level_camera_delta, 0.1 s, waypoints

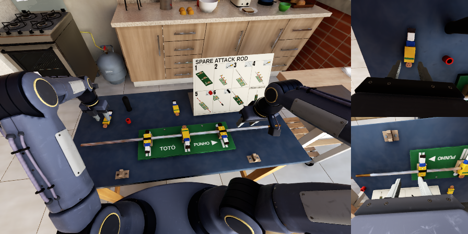R 294 496 338, -3 98 21, -99 0 -13, 46. L -380 600 441, 0 100 0, 100 0 -2, 46. Base. Camera 637, 0 80 60, 100 0 0

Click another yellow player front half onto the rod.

R501499500500500499500 L500515500499501500500 B500501500
